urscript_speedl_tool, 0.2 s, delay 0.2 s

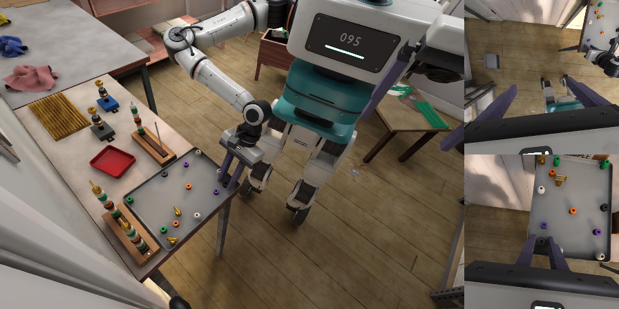R 30 641 381, -26 93 -27, -71 0 70, 31. L 338 274 294, 0 100 0, -87 0 49, 128. Base. Camera 667, 6 79 61, 100 -8 0

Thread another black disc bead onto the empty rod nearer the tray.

speedl(in_tool([0.000, 0.000, 0.002, 0.00, 0.00, 0.00]), a=5) # right
rq_move(222) # right
speedl(in_tool([0.000, 0.000, 0.000, 0.00, 0.00, 0.00]), a=5) # left
rq_move(0) # left
set_base([0.000, 0.000, 0.00])
